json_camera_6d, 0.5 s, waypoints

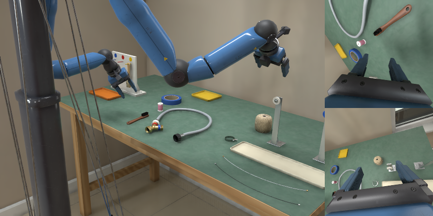R 419 -153 1343, 36 44 82, 75 39 -54, 94. L -167 -79 1766, 45 71 54, -88 47 12, 60. Base. Camera 666, 0 -94 -35
{"right": {"position": [0.419, -0.153, 1.343], "rotation": [0.561, -0.806, 0.189, 0.745, 0.393, -0.539], "gripper": 0.094}, "left": {"position": [-0.167, -0.079, 1.766], "rotation": [0.167, 0.524, -0.835, -0.877, 0.465, 0.117], "gripper": 0.060}, "base": [0.000, 0.000, 0.000]}

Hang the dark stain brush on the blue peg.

{"right": {"position": [0.419, -0.153, 1.343], "rotation": [0.561, -0.806, 0.189, 0.745, 0.393, -0.539], "gripper": 0.094}, "left": {"position": [-0.148, -0.022, 1.705], "rotation": [-0.404, 0.612, -0.680, -0.865, -0.014, 0.502], "gripper": 0.060}, "base": [0.000, 0.000, 0.000]}
